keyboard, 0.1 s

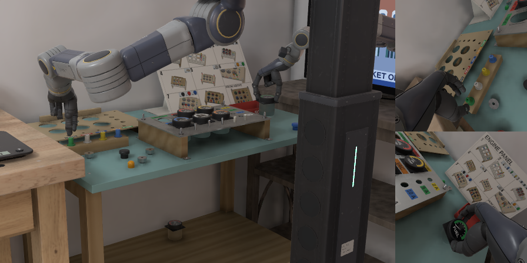R 243 405 1866, 0 100 0, -84 -1 54, 50, tips 15 15 124, 24 80 125, 6 80 125, -10 42 56, -22 41 51. L -352 422 1496, 0 100 0, 12 0 -99, 27, tips 15 -26 124, 23 -67 125, 6 -68 125, -10 -40 66, -21 -39 59. Base. Camera 500, 0 27 96, 100 -1 0

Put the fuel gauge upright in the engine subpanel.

R> a14 r14 s10 q1 x15
